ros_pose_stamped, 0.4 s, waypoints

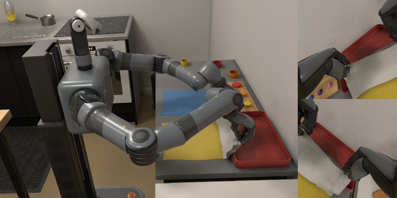R 660 -194 93, -1 -1 -100, 100 -3 -1, 0, tips 15 40 122, 23 47 124, 6 50 126, -13 47 121. L 666 -14 95, -1 0 -100, -100 1 1, 0, tips 19 -52 118, 25 -65 126, 6 -63 123, -13 -57 121. Base. Camera 353 -1098 829, -4 86 -51, 100 1 -7
right_pose: {position: {x: 0.6598, y: -0.1942, z: 0.0928}, orientation: {x: -0.716, y: -0.698, z: 0.006, w: 0.002}}
right_gripper: {position: 0.0000}
right_thumb: {thumb_x: 0.0146, thumb_y: 0.0403, thumb_z: 0.1216}
right_index: {index_x: 0.0235, index_y: 0.0473, index_z: 0.1238}
right_middle: {middle_x: 0.0056, middle_y: 0.0497, middle_z: 0.1258}
right_ring: {ring_x: -0.0126, ring_y: 0.0475, ring_z: 0.1208}
left_pose: {position: {x: 0.6661, y: -0.0135, z: 0.0954}, orientation: {x: 0.703, y: -0.712, z: -0.002, w: 0.003}}
left_gripper: {position: 0.0000}
left_thumb: {thumb_x: 0.0187, thumb_y: -0.0523, thumb_z: 0.1180}
left_index: {index_x: 0.0251, index_y: -0.0647, index_z: 0.1258}
left_middle: {middle_x: 0.0056, middle_y: -0.0631, middle_z: 0.1234}
left_ring: {ring_x: -0.0135, ring_y: -0.0573, ring_z: 0.1211}
base: {forward: 0.0000, left: 0.0000, turn_left: 0.000}

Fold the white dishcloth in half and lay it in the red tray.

right_pose: {position: {x: 0.6858, y: -0.1943, z: 0.0670}, orientation: {x: -0.717, y: -0.697, z: 0.005, w: 0.000}}
right_thumb: {thumb_x: 0.0223, thumb_y: 0.0723, thumb_z: 0.1040}
right_index: {index_x: 0.0217, index_y: 0.0256, index_z: 0.1117}
right_middle: {middle_x: 0.0056, middle_y: 0.0357, middle_z: 0.1181}
right_ring: {ring_x: -0.0131, ring_y: 0.0477, ring_z: 0.1205}
left_pose: {position: {x: 0.6911, y: -0.0142, z: 0.0698}, orientation: {x: 0.703, y: -0.712, z: -0.001, w: 0.002}}
left_thumb: {thumb_x: 0.0223, thumb_y: -0.0725, thumb_z: 0.1058}
left_index: {index_x: 0.0232, index_y: -0.0374, index_z: 0.1146}
left_middle: {middle_x: 0.0056, middle_y: -0.0551, middle_z: 0.1203}
left_ring: {ring_x: -0.0136, ring_y: -0.0577, ring_z: 0.1211}
